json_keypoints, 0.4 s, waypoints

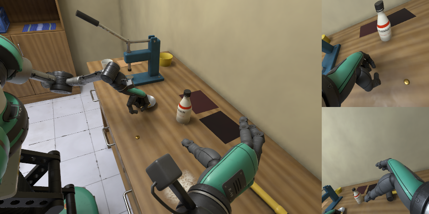R 515 -358 1188, 37 87 -32, 90 -25 36, 96, tips 15 -12 123, 21 106 124, 4 106 125, -13 107 122, -28 104 102. L 510 69 901, -5 -26 -96, -96 -26 12, 7, tips 17 -31 107, 18 -62 108, 7 -44 74, -9 -40 66, -22 -39 59. Camera 299 -540 1454, 36 69 -63, 91 -42 5
{"right": {"points": [470.2, -462.6, 1226.1, 463.1, -343.5, 1166.7, 567.3, -373.0, 1208.4], "thumb": [14.9, -12.0, 123.1], "index": [21.1, 105.6, 124.2], "middle": [3.9, 106.3, 125.3], "ring": [-12.6, 106.7, 121.6], "little": [-28.1, 104.4, 102.2]}, "left": {"points": [516.2, 99.9, 1016.5, 497.2, 65.5, 902.3, 522.9, 72.4, 899.1], "thumb": [17.1, -31.2, 107.4], "index": [18.1, -62.0, 108.0], "middle": [6.7, -43.8, 74.3], "ring": [-9.5, -40.2, 65.8], "little": [-21.6, -38.8, 59.1]}}

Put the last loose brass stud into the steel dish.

{"right": {"points": [470.1, -463.1, 1225.8, 463.0, -344.0, 1166.5, 567.1, -373.5, 1208.2]}, "left": {"points": [454.7, 51.8, 991.6, 446.5, 3.4, 880.7, 481.1, 12.4, 879.9], "thumb": [17.1, -25.5, 106.8], "index": [17.0, -68.2, 107.8], "middle": [6.6, -43.8, 74.3], "ring": [-9.5, -40.2, 66.0], "little": [-21.5, -38.8, 59.1]}}
